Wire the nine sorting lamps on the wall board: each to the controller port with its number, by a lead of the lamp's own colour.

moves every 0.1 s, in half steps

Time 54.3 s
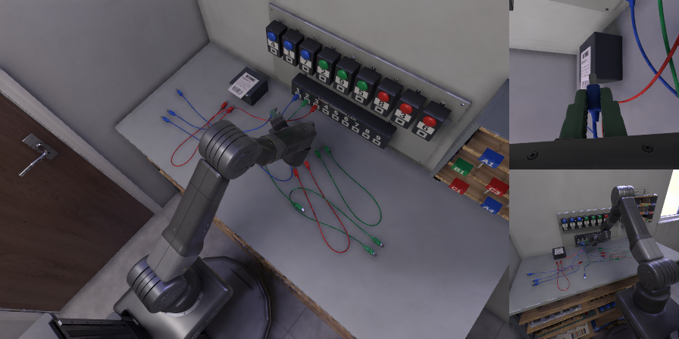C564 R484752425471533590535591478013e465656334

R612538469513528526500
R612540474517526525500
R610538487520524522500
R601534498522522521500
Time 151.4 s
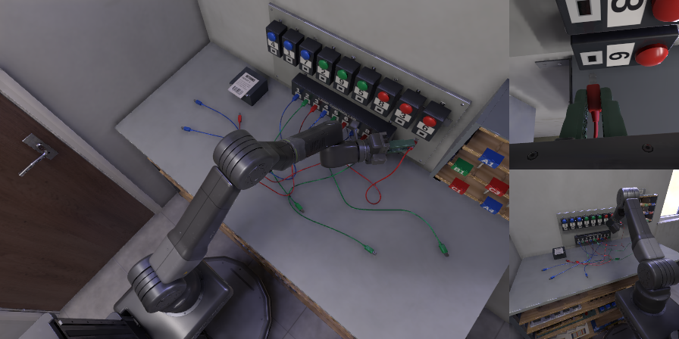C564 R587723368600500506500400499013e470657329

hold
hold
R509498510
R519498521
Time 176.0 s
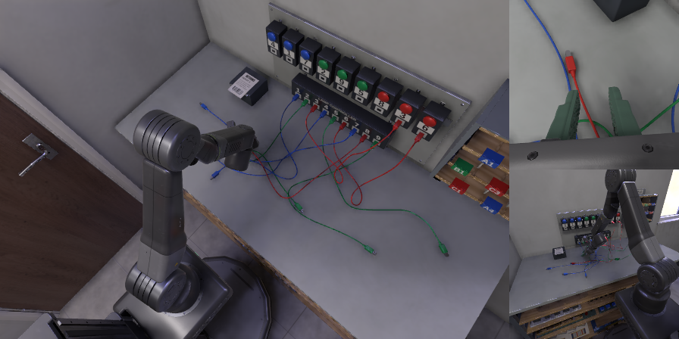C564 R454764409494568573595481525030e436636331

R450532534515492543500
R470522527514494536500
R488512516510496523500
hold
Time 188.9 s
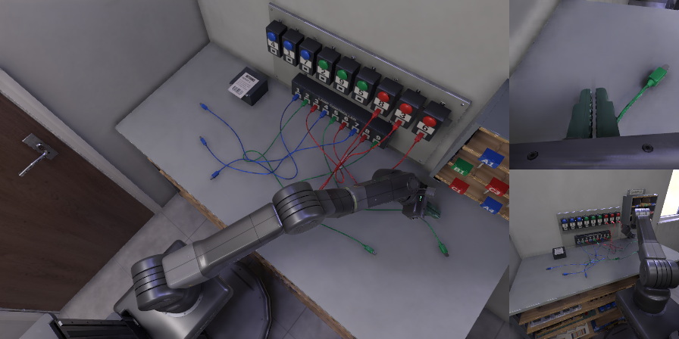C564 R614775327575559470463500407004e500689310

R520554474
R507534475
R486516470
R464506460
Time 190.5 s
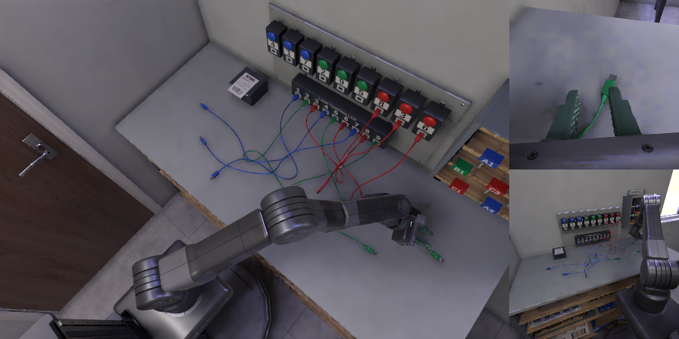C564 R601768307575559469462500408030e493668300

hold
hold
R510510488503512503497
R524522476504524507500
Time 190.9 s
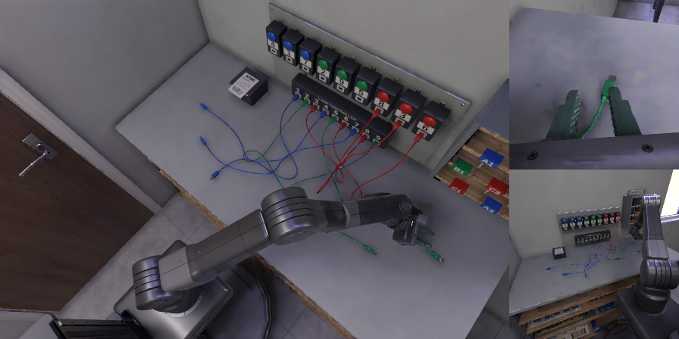C564 R602769306573560467459501409030e494670300

R527530473505530509500
R521528476507530507500
R514526479507530507500
R511524482505528509500
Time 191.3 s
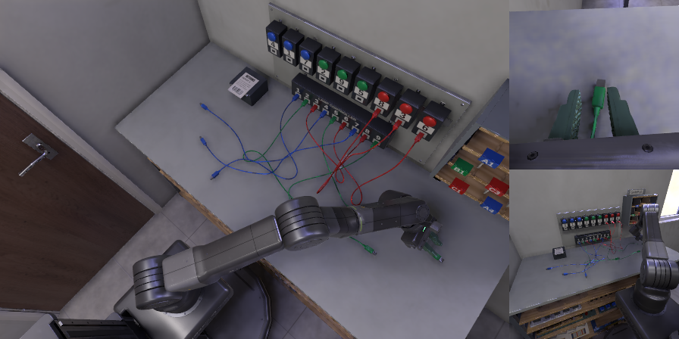C564 R607776300560566455439501421027e500682299

R509524486505528509500
R506524489507528507500
R502524493504518504500
R502522496
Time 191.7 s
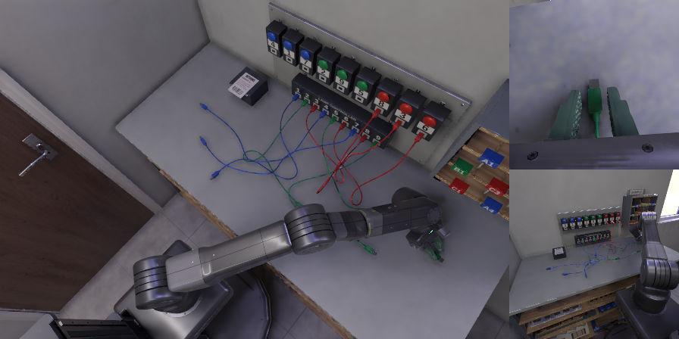C564 R609782298547571447425500433027e505694299

R500516497
R499510499
R499504499
hold
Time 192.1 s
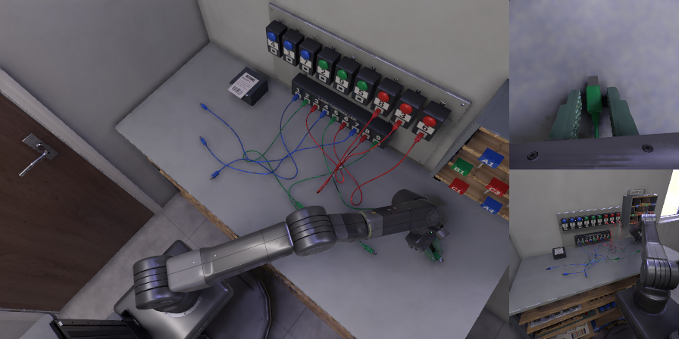C564 R610785297547571447425500434027e505697299

hold
R497496500500500500473
hold
hold
hold
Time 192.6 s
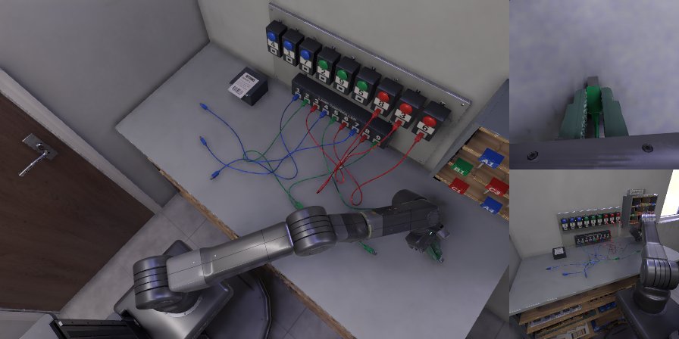C564 R610785297547571447425500434014e505697299

hold
hold
R497474500
R497448500
R497428500
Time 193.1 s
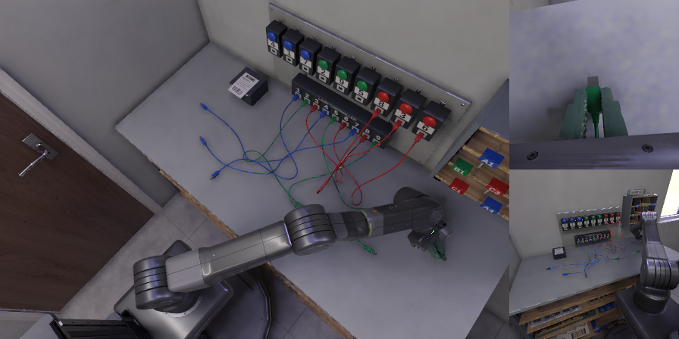C564 R610778297547571447425500433014e504693298

R497424500
R497426500
R497438500
R497464497
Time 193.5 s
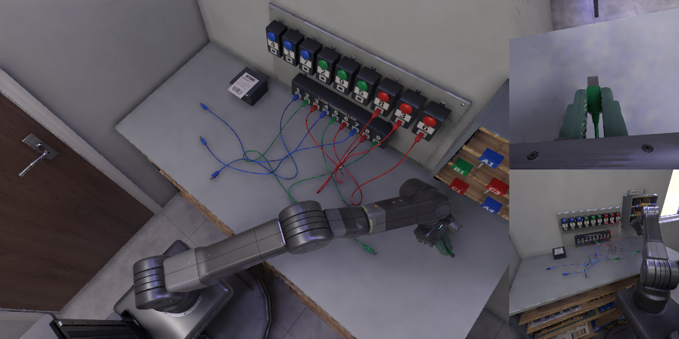C564 R610764297547571447425500433014e502684298

hold
R497496500
hold
hold
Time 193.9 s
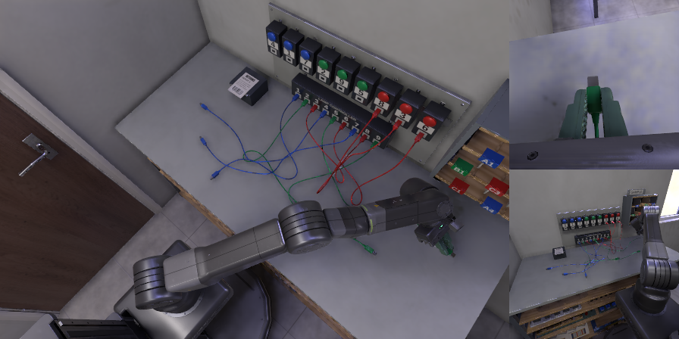C564 R609764297547571447425500434014e501683297

R497498500
B500505500
B500517500
B500532500
B499544500
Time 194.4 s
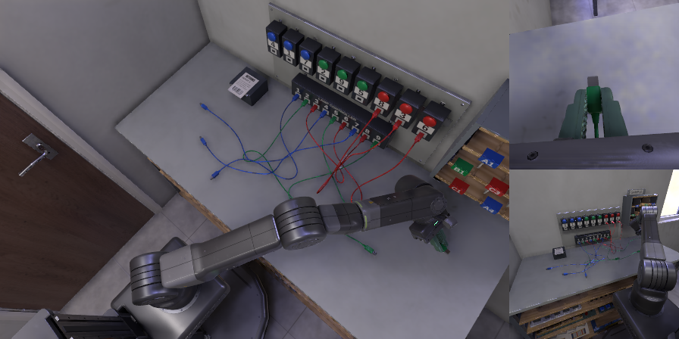C564 R605764302546571447425500434014e496683302

B499549500
B500545500
B500532500
B500515500
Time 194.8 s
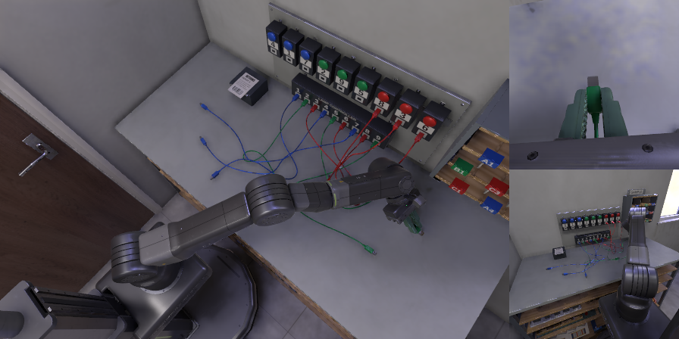C564 R590763315547571447425500433014e482684315

hold
hold
hold
hold
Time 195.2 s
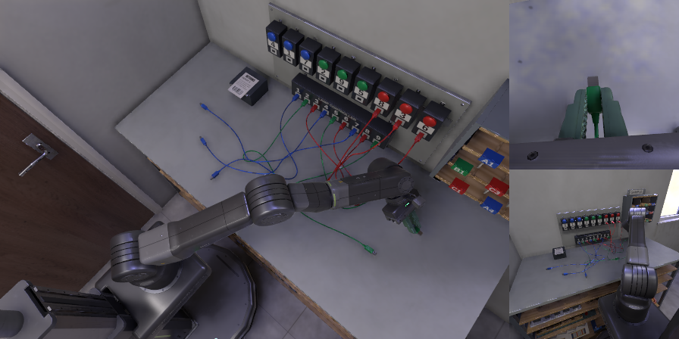C564 R590764314546571447425500434014e482684315

hold
hold
hold
R497486503492492488500
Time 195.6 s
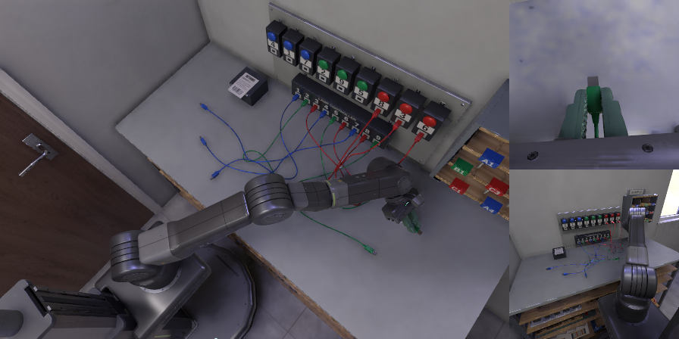C564 R590764315547571447425500434014e482683315

R495472510484482477500
R485454525482472471500
R476442538484464471500
R465434554487456474500
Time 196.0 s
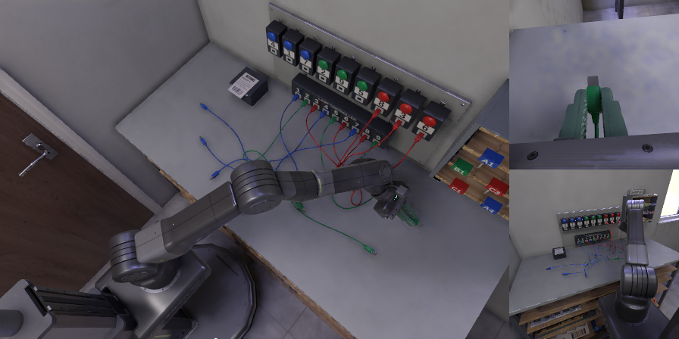C564 R588755320569553452441504420014e474670319

R456432564491452478500
R447432575495448483500
R442434582499448487500
R438440586503448492500
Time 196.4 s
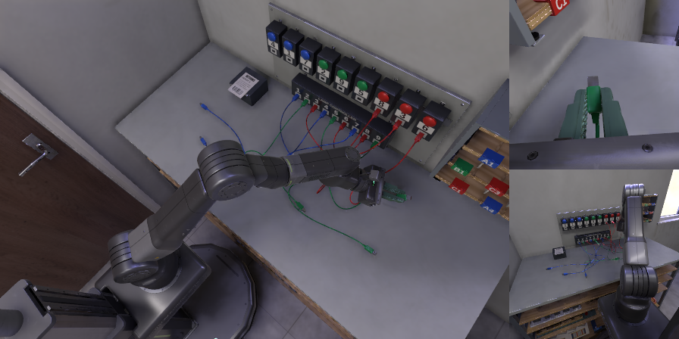C564 R577741336589541481476507403014e460652321

R436444590504448496500
R435448592504448499500
R433452596504448502500
R434458597501448504500
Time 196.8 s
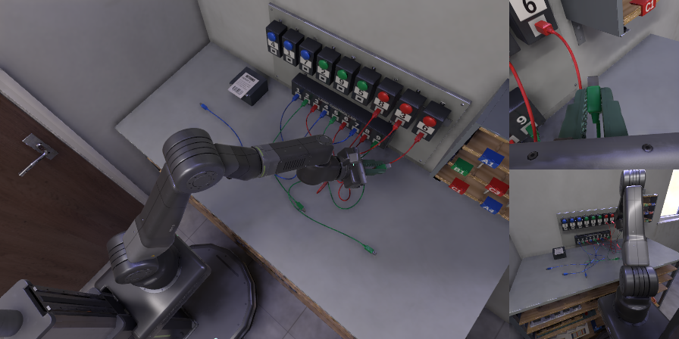C564 R563730356590540519516510402014e447640322

R436464596498450507500
R448474577497460508500e468486515
R463484558497470508500
R470486557497474508500
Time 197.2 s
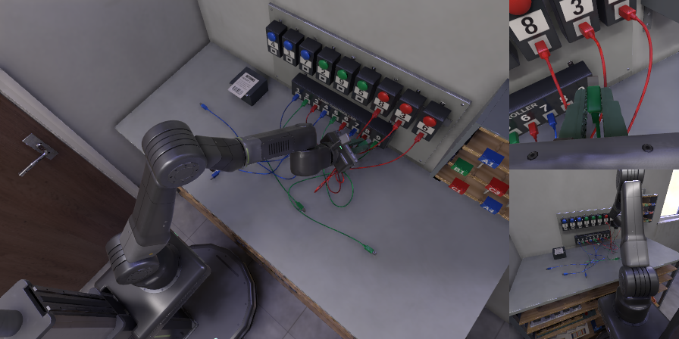C564 R553725372579544542542511410014e440636324

R472486550495476507500
R470484562491472508500
R466488585484464515500
R474494591478464517500
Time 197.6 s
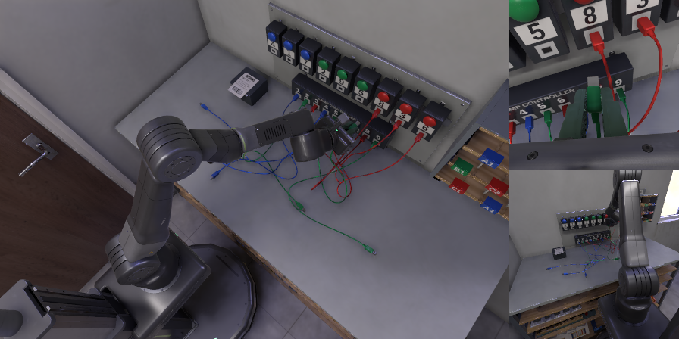C564 R546722388562555556562509422014e438635327

R491500579475470514500
R506502560476480509500
R515500543478490506500
R510498526486494502500
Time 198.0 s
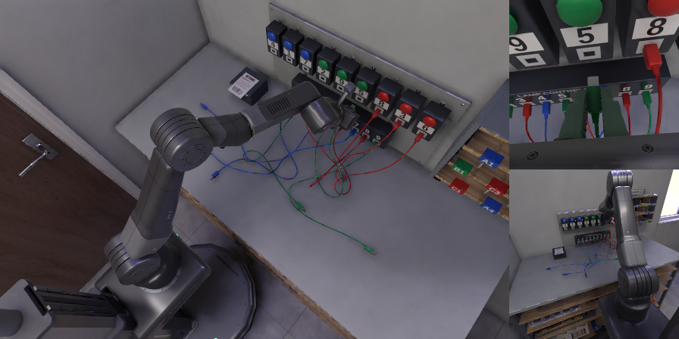C564 R546723403548570553573501432014e442642335

R505498509494498500500
hold
hold
hold
hold
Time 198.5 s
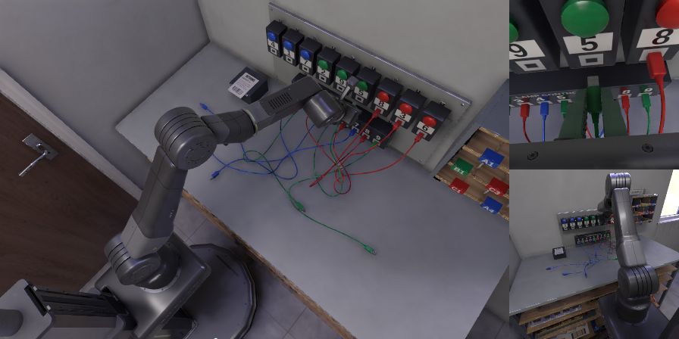C564 R547723404547571552574500433014e442643336

hold
R497500497
hold
hold
R499498501
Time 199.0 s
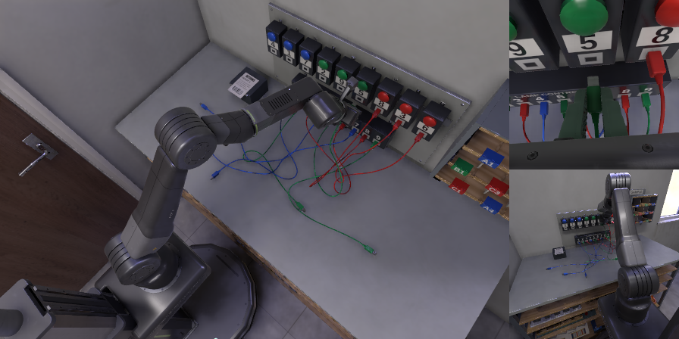C564 R547723404547571552574500433014e443643336

R508498512
R515500522
R516500521
R511498515
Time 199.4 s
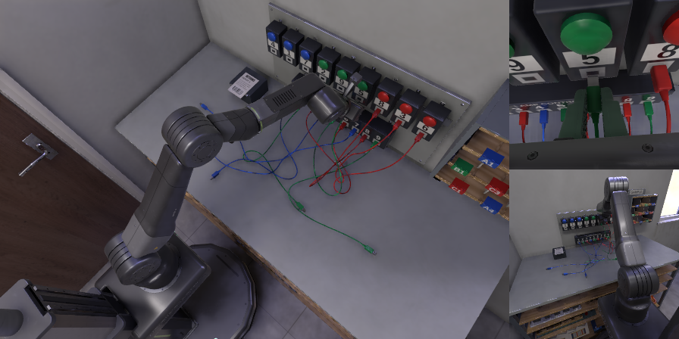C564 R551723408547572552574500433014e445646338

R508496512
R509496513
R513498515
R515498516
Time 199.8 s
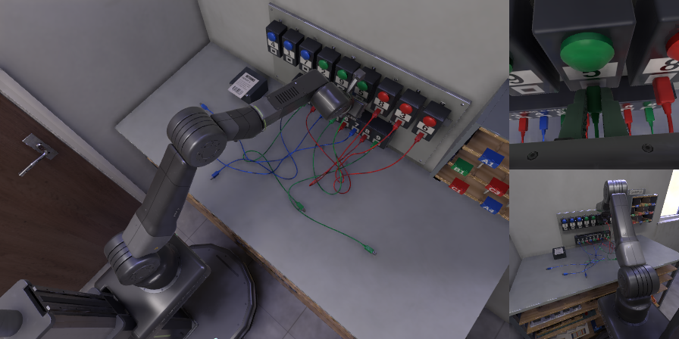C564 R553723410547572551574500433014e447649340

R511498515
R509498513
hold
hold
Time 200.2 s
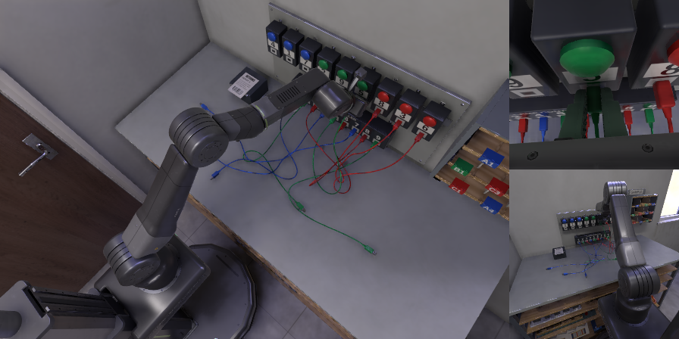C564 R553723410546572551574500433014e448650341

R504498507
R501498504
R497498500
R496498498
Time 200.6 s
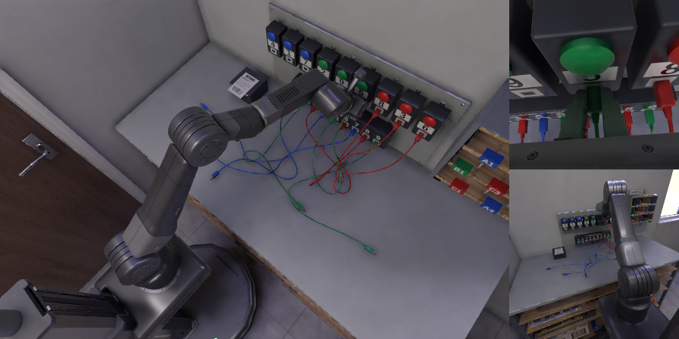C564 R553723410547572551574500433014e447650341

R494498497
hold
hold
R496498498499498501516
hold
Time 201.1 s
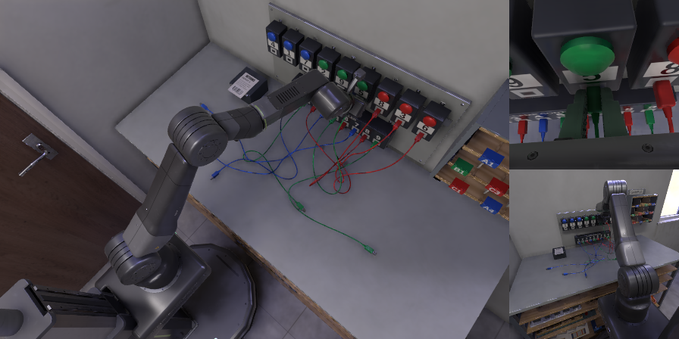C564 R553723410547571552574499433014e447649341

hold
hold
hold
hold
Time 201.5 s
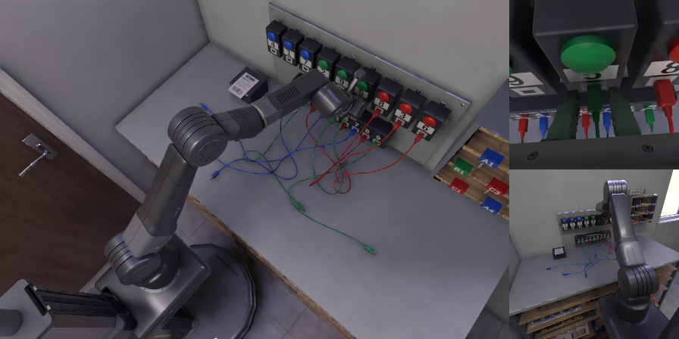C564 R553723410547572552574500433030e447649340

R488484489
R473460473501502499500
R460440456506502497500
R452434444516504497500
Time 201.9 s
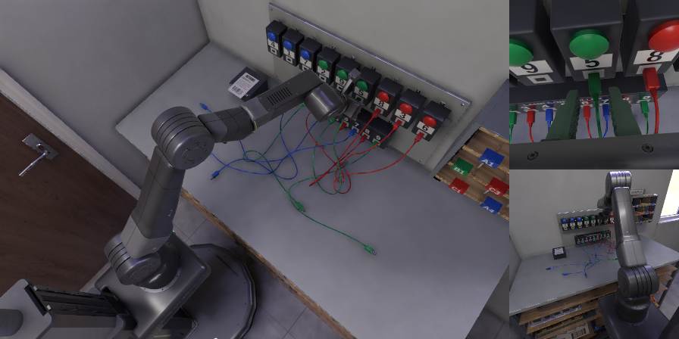C564 R547714403548569554574501432030e441642335

R456448434526510496500
R465472423533518494500
R477502410534528493500
R488528397529538493500
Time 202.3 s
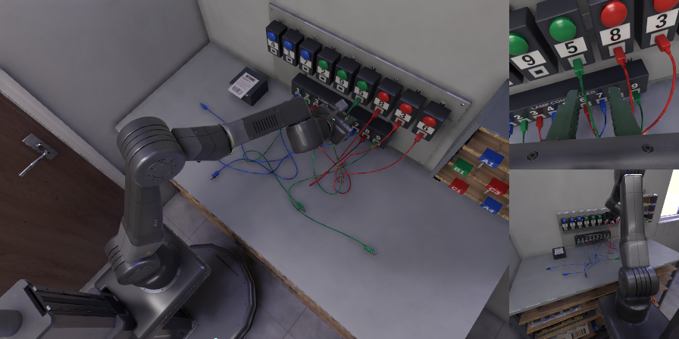C564 R541711385561553559561515423030e431630322

R495546391520544495500
R502558390513546499500
R504554407507540502500
R503540435503528500500
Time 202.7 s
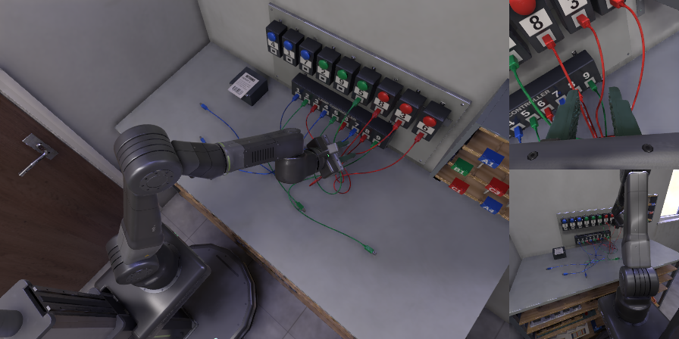C564 R541721366577548543537522410030e431628317

R499532455500520500500
R499530460500518503500e513506488
R502526460500518503500
R503526459499520501500
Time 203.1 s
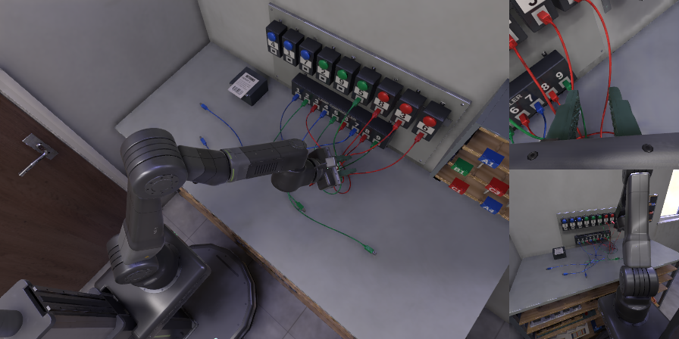C564 R542727356582548531523522405030e434629315

R503546438497530503500
R507566413495542507500
R511580399491550511500
R512582397490554512500
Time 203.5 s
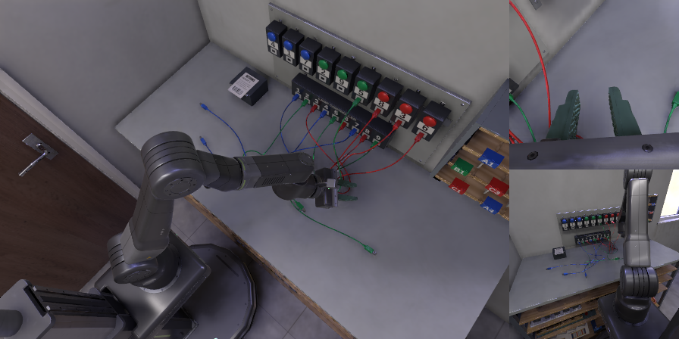C564 R545743336584554500488517402030e441634316

R512580403489556515500
R510578413491554519500
R508572425493550522500
R509562438495548521500
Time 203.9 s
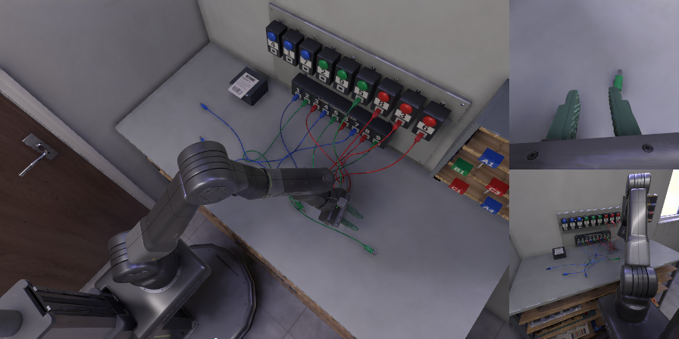C564 R547760318568565465449506414030e454644316

R508548458496538520500
R506536473499528517500
R502516487501516510500
R499504496
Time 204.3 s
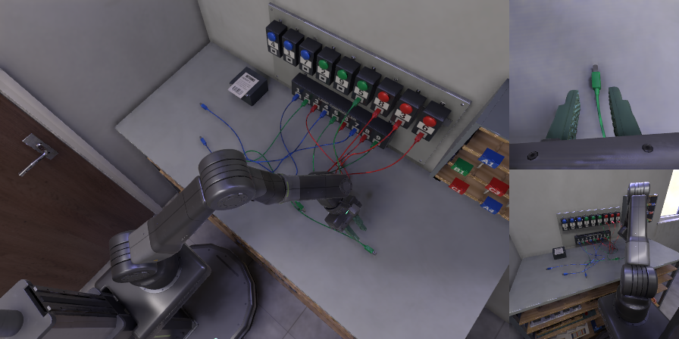C564 R549767313553571454435500424030e462652315

hold
hold
R521526478501500499496
R542554460
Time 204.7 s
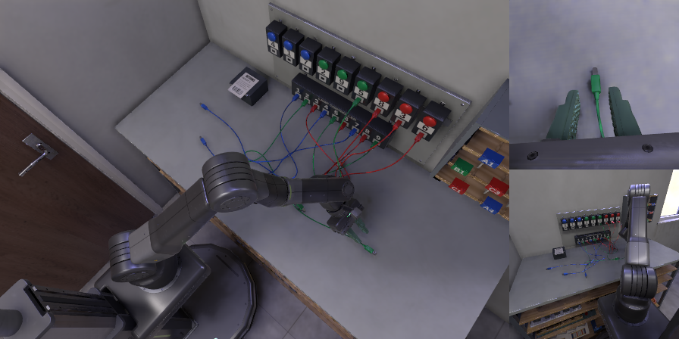C564 R552771310553571454434500425030e464654314

R542564460500500500500
R527554473
R515542487
R506530492
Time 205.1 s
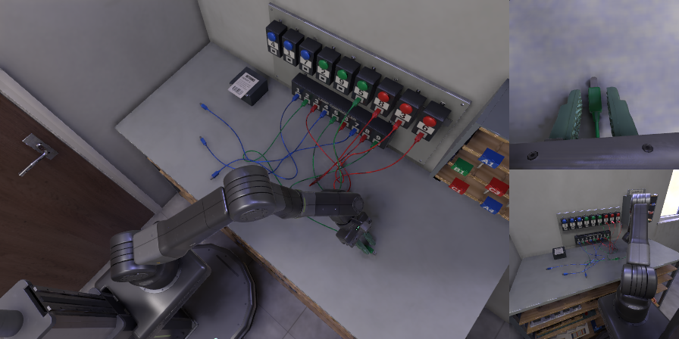C564 R558783304553571454434500425026e473665312

R500520497
R499512499
R497506500
hold
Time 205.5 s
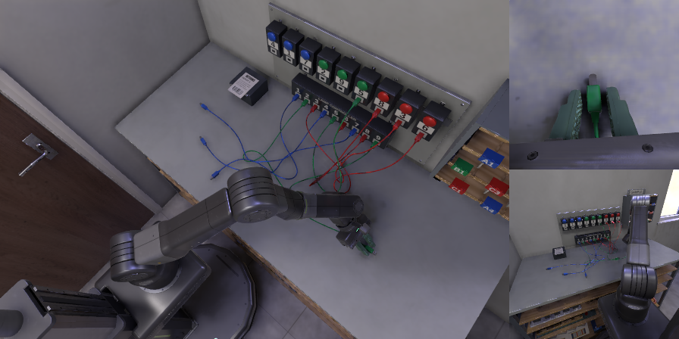C564 R558785304553571454434500425026e474667312

hold
R497498500500500500474
hold
hold
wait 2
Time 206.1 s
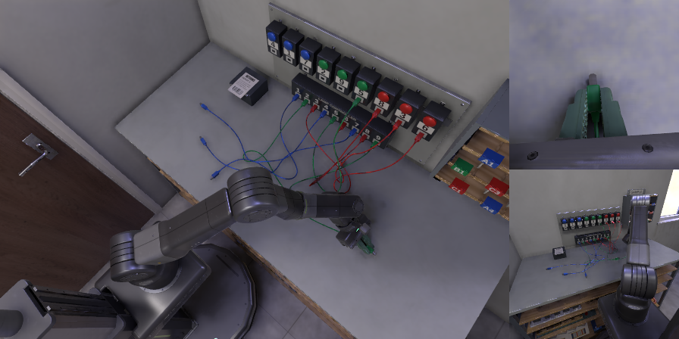C564 R558785304553571454434500425013e474667312

hold
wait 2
R493462501
R486426502
R473400506
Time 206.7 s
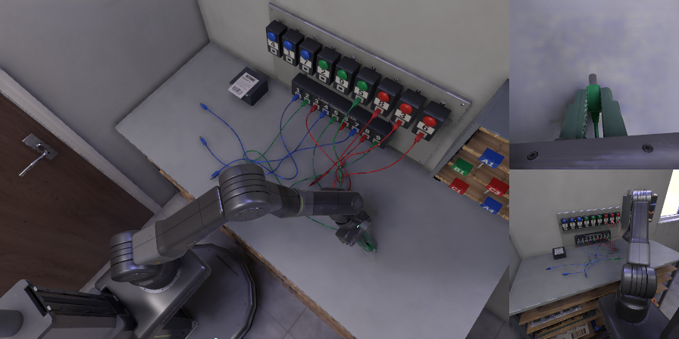C564 R556775304553571454434500424013e471661311

R461392511
R452390519
R445394523
R438400530
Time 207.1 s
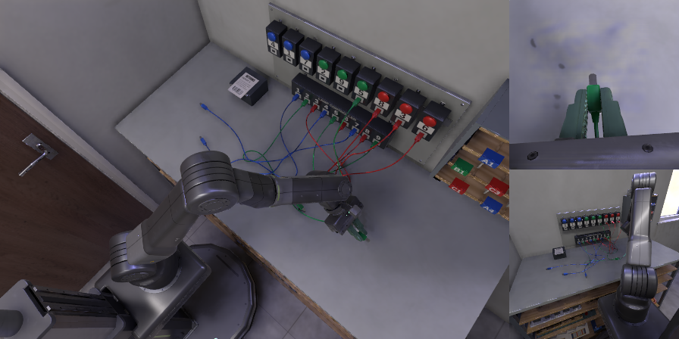C564 R546752309554571454435500424013e456644311

R432408535499500501500
R433422542491492502500
R435440548484482503500
R446458554476470506500
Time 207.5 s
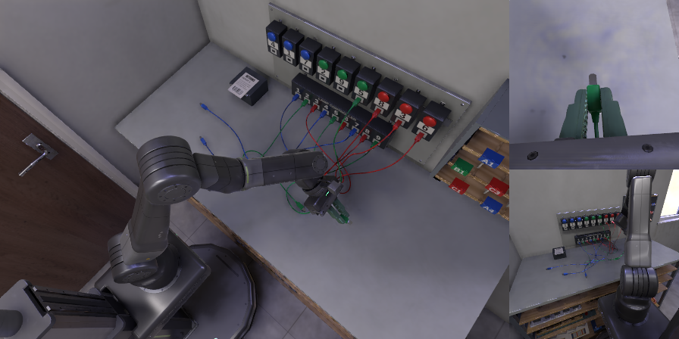C564 R532736319557568453442492419013e440632313

R457470560469460507500
R466478566464456505500
R468482572463456504500
R474482578464456503500
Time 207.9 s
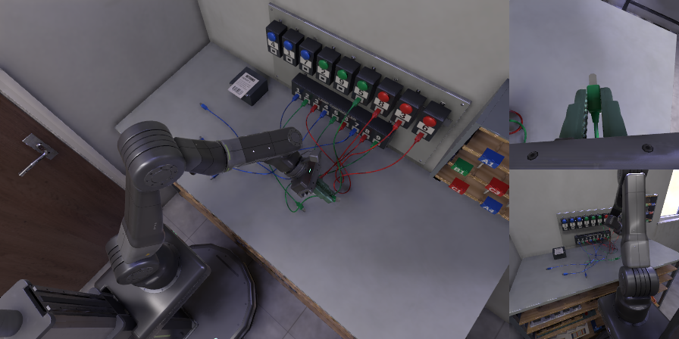C564 R525732332567560456468470410013e432629319

R479484581464456503500
R483484586463456501500
R486486591462456497500
R490486596462458494500
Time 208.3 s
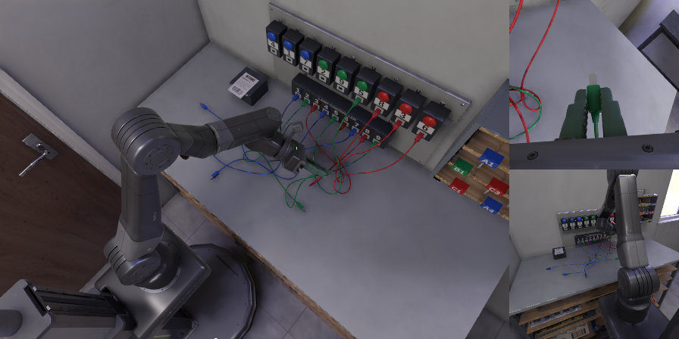C564 R522729354582547467501441419013e428630328

R492488599462458494500
R496490603461460492500
R499488606460462488500
R505490609458462487500
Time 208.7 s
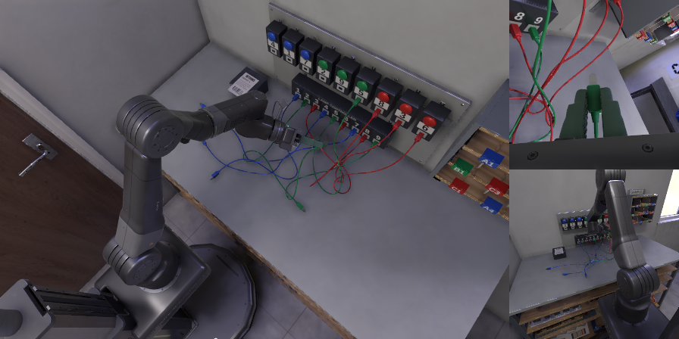C564 R521727374591535479516422440013e426635339

R509490611458464484500
R517490611458466481500
R524490610459468478500
R532490601459474475500
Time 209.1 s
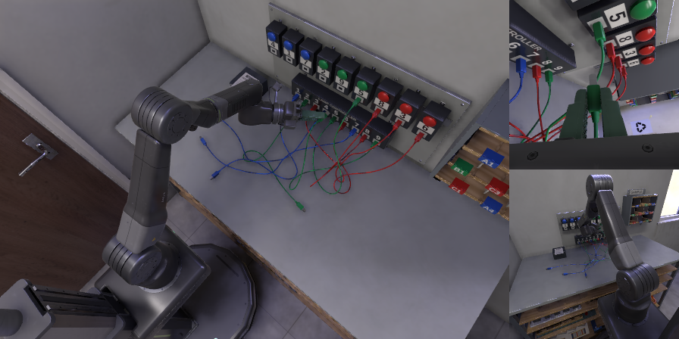C564 R526725402599515497514404477013e428644352

R535490589462478476500
R535492571469484477500
R530492548477490480500
R519496524488494490500
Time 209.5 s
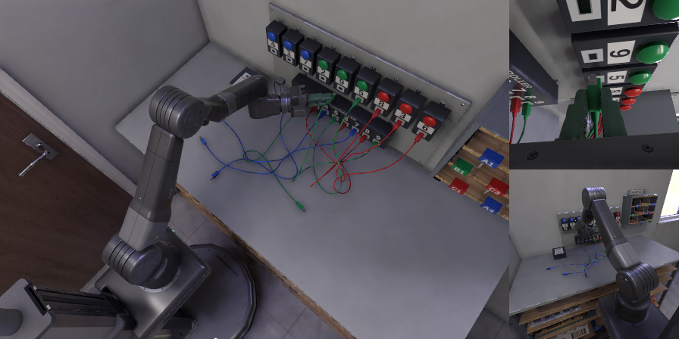C564 R533724416600500505500400500013e432655362

hold
R499496496500500500500
hold
hold
